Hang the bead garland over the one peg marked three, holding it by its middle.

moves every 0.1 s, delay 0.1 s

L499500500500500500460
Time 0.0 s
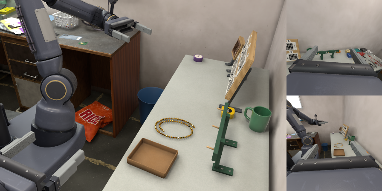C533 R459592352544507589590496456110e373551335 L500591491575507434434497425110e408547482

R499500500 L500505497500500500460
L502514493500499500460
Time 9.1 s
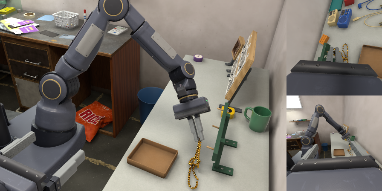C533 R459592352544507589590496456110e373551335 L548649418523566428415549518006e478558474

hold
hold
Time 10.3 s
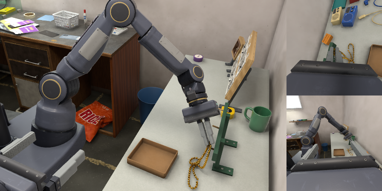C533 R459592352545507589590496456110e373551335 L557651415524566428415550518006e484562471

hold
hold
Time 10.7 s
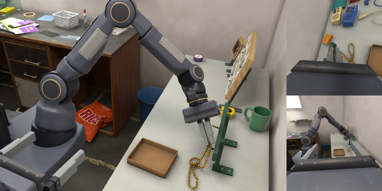C533 R459592352545507589590496456110e373551335 L557651415524566428415550518006e484562471

hold
hold
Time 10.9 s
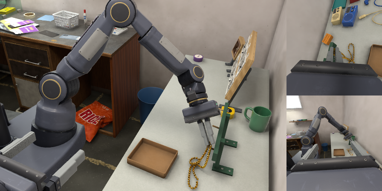C533 R459592352545507589590496456110e373551335 L557651415524566428415550518006e484562471

L499499501
hold
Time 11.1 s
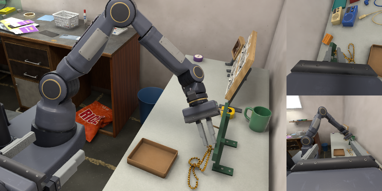C533 R459592352544507589590496456110e373551335 L557651415524566428415550518031e484562471

hold
L499498501
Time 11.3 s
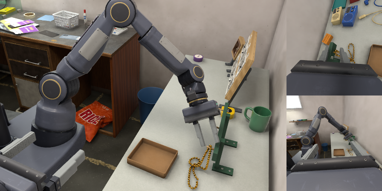C533 R459592352544507589590496456110e373551335 L557651415524566428415550518036e484562471

L498491503
L496481507
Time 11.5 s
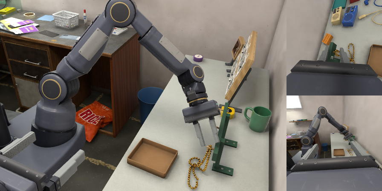C533 R459592352544507589590496456110e373551335 L557651415524566428415550518036e484562471

L492474512
L489470517
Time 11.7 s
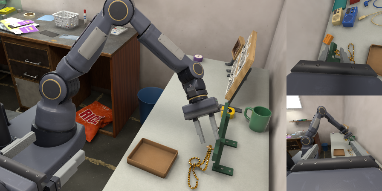C533 R459592352544507589590496456110e373551335 L556647417524566428415550518036e481560471

L487470519
L487472520
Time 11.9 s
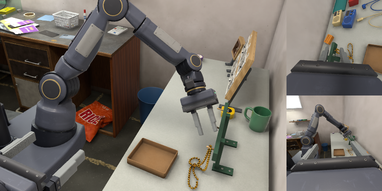C533 R459592352544507589590496456110e373551335 L554639421524565428415551517036e474556474

L488477518
L490482514
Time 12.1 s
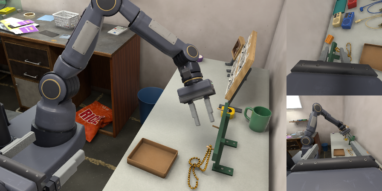C533 R459592352544507589590496456110e373551335 L551634425524565428415550517036e470553476

L494490508
hold
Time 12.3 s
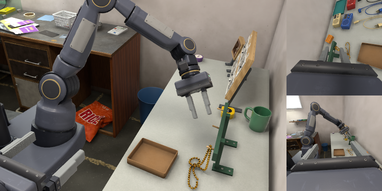C533 R459592352544507589590496456110e373551335 L549630428524565428415550517036e467552477

hold
hold
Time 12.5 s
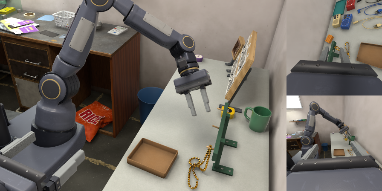C533 R459592352544507589590496456110e373551335 L549630428524566428415550518036e467553477

L499499500
hold
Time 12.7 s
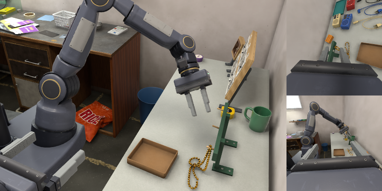C533 R459592352544507589590496456110e373551335 L549630428524566428415550518036e467553477

hold
hold
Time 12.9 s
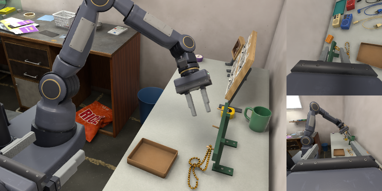C533 R459592352544507589590496456110e373551335 L549630428524566428415550518036e467553477

hold
hold
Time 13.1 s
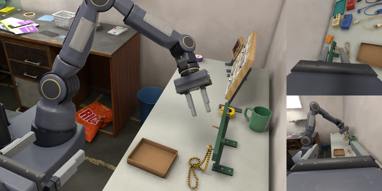C533 R459592352544507589590496456110e373551335 L549630428524566428415550518036e467553477

hold
hold
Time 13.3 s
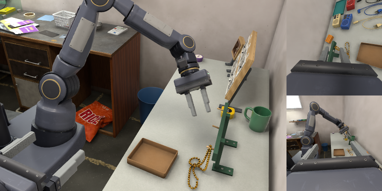C533 R459592352544507589590496456110e373551335 L549630428524566428415550518036e467553477

done
